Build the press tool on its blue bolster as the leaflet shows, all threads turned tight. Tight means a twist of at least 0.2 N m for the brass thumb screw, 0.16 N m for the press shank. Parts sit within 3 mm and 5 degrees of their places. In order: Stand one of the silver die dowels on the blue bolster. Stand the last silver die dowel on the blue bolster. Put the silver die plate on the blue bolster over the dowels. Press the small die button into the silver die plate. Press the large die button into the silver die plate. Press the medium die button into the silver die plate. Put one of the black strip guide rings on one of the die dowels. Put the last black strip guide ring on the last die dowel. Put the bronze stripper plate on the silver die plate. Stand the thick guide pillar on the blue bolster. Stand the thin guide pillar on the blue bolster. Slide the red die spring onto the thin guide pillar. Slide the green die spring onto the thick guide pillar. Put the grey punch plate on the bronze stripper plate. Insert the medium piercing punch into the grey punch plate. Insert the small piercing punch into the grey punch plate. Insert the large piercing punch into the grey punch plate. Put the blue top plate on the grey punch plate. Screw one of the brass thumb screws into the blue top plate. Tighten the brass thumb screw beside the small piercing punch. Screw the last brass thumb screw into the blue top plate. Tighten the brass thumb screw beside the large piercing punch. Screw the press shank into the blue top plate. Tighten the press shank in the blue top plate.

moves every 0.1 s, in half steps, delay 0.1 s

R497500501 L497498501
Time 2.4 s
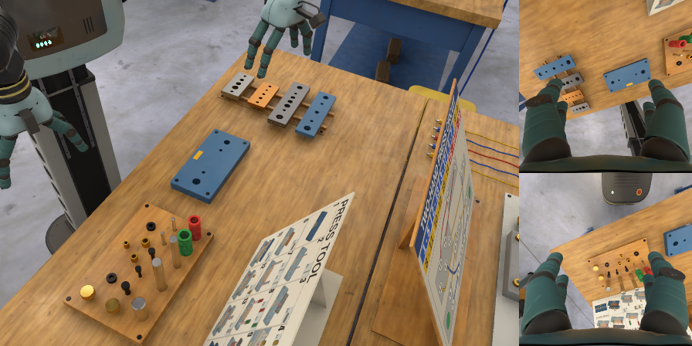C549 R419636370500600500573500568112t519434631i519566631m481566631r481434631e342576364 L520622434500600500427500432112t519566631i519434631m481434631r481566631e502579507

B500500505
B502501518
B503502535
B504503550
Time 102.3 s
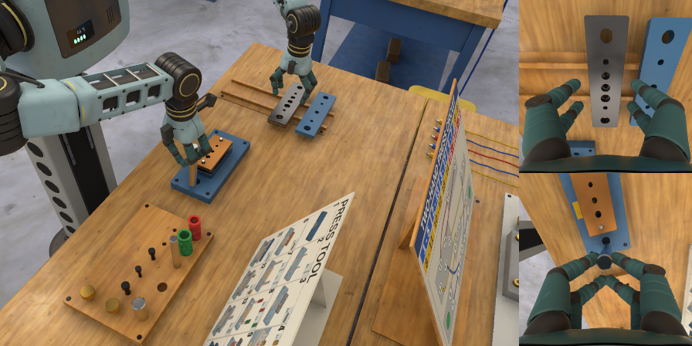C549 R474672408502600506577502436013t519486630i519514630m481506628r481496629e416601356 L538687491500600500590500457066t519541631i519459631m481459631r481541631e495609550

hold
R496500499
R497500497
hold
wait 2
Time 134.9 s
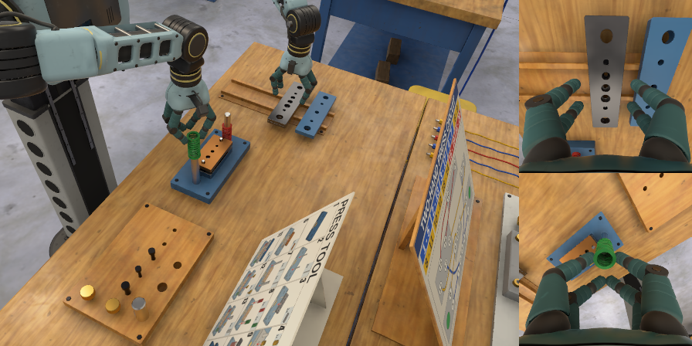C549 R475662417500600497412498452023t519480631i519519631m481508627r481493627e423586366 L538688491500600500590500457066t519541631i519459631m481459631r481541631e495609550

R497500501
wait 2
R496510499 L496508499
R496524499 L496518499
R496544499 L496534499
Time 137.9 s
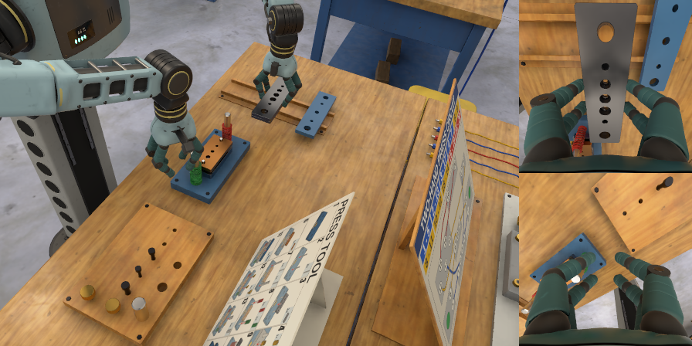C549 R469669397500600498413499451023t519480631i519520630m481519630r481481630e409591354 L524678475500600501590500457049t519532630i519467631m481467631r481532631e497606544

R450550370500496500500t500500501i500501501m500501501r500499501e411550464 L404428397e515468423
R454548373500496500500m500501501e417554470 L403442395e513470412
R457544382 L400460390e510476399
R464536405500498500500 L398476389e506484391
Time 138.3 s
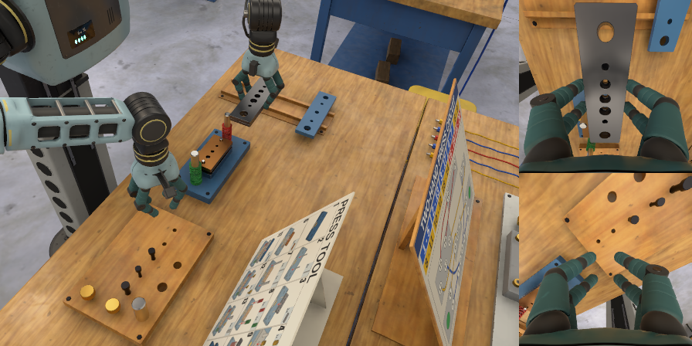C549 R463676379500600499414500449023t519480631i519520631m481520631r481481631e395598348 L513669461500600501590500457049t519532630i519467631m481467631r481532631e499601533

R474526434 L398488389e501488389
R485518462 L401494394e495498388
R491512482 L408496405e489500394
L427494423e487500414
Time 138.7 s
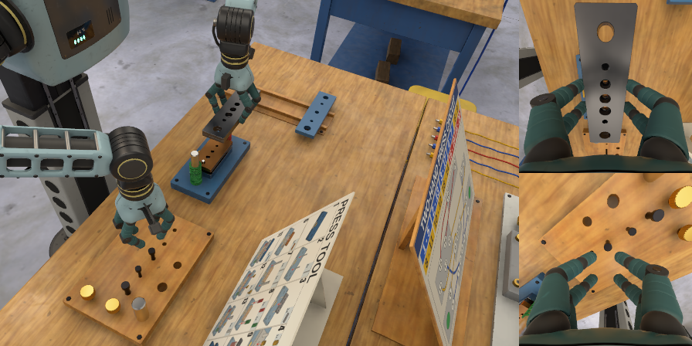C549 R458682364500600500415500448023t519481632i519520632m481520631r481480631e387602346 L496667441500600501590500457049t519532630i519467631m481467631r481532631e500599516

R497504501 L446494446e488500438
L468496469e492502464
L483500486e496502484
L492502498e499502496
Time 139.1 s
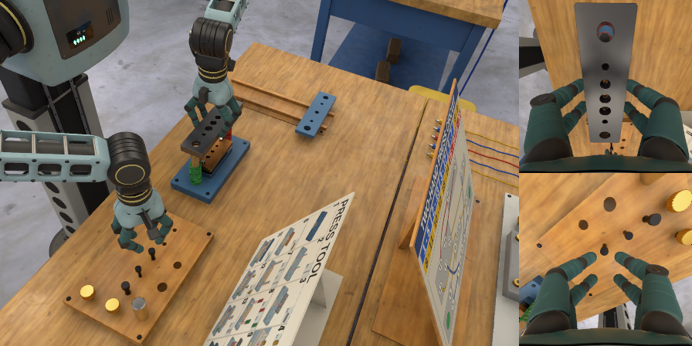C549 R458683363500600500415500448023t519481632i519520632m481520631r481480631e387603346 L487667431500600501590501457049t519532630i519467631m481467631r481532631e498599505

L497500503498500499500e501504498
L497498503e500500500
L499496504e500500500
Le500500500
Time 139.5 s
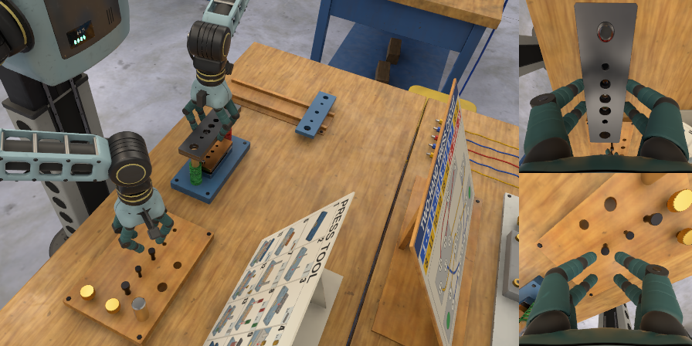C549 R458683363500600500415500448023t519481632i519520632m481520631r481480631e387603346 L486668430500600500590500457049t519532630i519467631m481467631r481532631e498600504

L499494504
hold
hold
hold
